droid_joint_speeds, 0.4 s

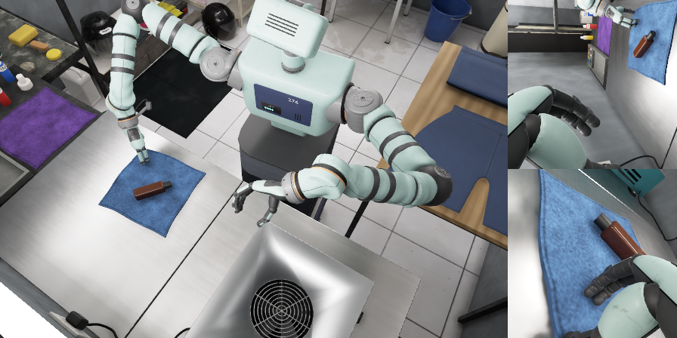R joints 55 119 -77 124 144 -30 -49, 357 -393 14, 0 0 -100, 71 70 0, 40, tips 13 13 104, 18 65 105, 4 66 105. L joints 94 68 -48 102 127 -65 -35, 528 93 306, 63 -21 -75, 19 98 -11, 43, tips 13 -11 104, 17 -67 105, 3 -67 105. Torso joints 228. Base. Camera 838 258 1051, -48 -24 -85, -43 90 -1

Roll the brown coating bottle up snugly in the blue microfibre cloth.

[-0.01, -0.03, 0.04, 0.00, -0.07, 0.01, 0.08, 1.00, 0.002, 0.051, -0.018, -0.002, -0.038, -0.011, 0.000, -0.029, -0.005, 0.00, 0.00, 0.00, 0.01, 0.00, 0.00, 0.00, 0.46, 0.000, 0.000, 0.000, 0.000, 0.000, 0.000, 0.000, 0.000, 0.000, 0.000, 0.000, 0.000, 0.000]
